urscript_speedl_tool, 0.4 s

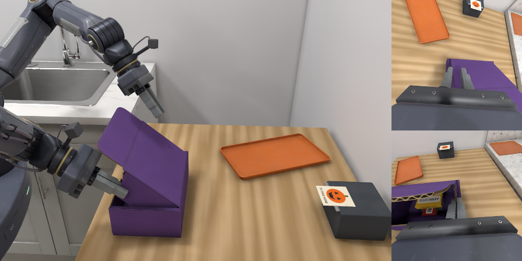R -156 475 594, 84 54 -4, -6 1 -100, 2. L -94 391 808, 55 80 -23, -13 -20 -97, 20. Base. Camera 596, 0 48 88, 100 0 0

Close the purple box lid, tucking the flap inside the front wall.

speedl(in_tool([0.000, 0.001, 0.000, 0.00, 0.00, 0.00]), a=5) # right
rq_move(255) # right
speedl(in_tool([0.028, 0.107, 0.197, -0.19, -0.40, -0.03]), a=5) # left
rq_move(209) # left
set_base([0.000, 0.000, 0.000])
